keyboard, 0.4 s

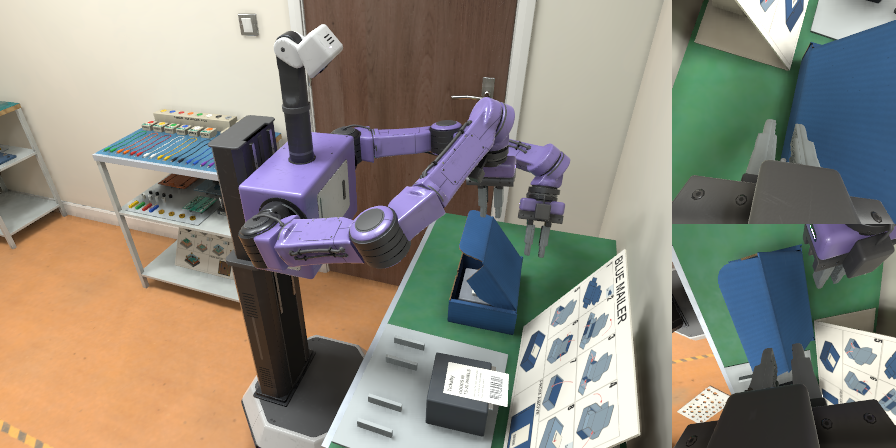R 303 591 920, 10 99 -4, 92 -10 -38, 20. L 424 726 939, -18 87 -47, -95 -3 31, 20. Base. Camera 1641, -4 55 84, 100 7 0

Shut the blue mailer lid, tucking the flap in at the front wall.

R> w1 L> a3 f3 s6 k1 e1
